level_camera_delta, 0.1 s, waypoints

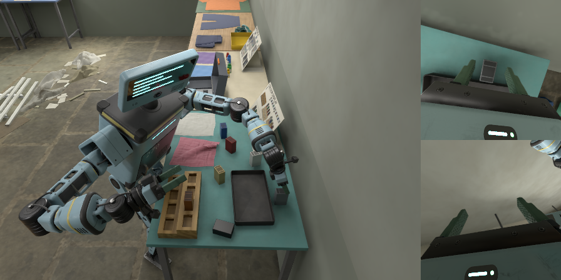R -109 656 621, 86 -28 42, -24 51 83, 110. L 338 1048 903, 39 92 0, -1 0 -100, 66. Base. Camera 1975, -1 64 77, 100 2 0

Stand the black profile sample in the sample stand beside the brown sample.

R515512489518502503500 L500500500500500500500 B500500500
